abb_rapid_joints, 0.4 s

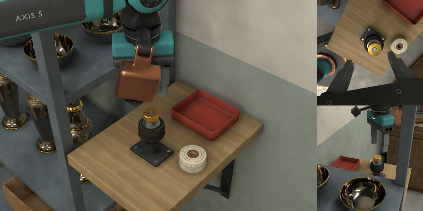R joints 17 0 92 0 88 114, 629 -174 177, 1 0 -100, 75 -66 0, 67. Camera 161 -681 708, 54 54 -64, 70 -71 -1
MoveAbsJ [17.1,-0.4,92.2,0.1,87.7,114.3], vmax, fine, tool0;
g_MoveTo 67.0;

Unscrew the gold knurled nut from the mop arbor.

MoveAbsJ [17.4,0.5,93.2,-0.1,86.0,155.7], vmax, fine, tool0;
g_MoveTo 63.0;
